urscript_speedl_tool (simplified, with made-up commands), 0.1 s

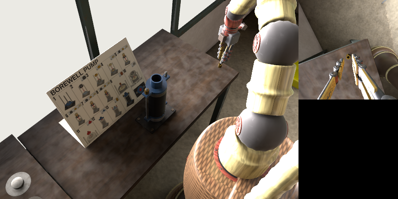R 371 987 990, 1 100 0, 48 -1 -88, 26. Base. Camera 1060, 0 81 59, 100 1 0

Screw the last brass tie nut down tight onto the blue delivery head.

speedl(in_tool([0.001, 0.001, 0.070, 0.00, 0.00, 0.09]), a=5)
rq_move(190)
set_base([0.000, 0.000, 0.00])
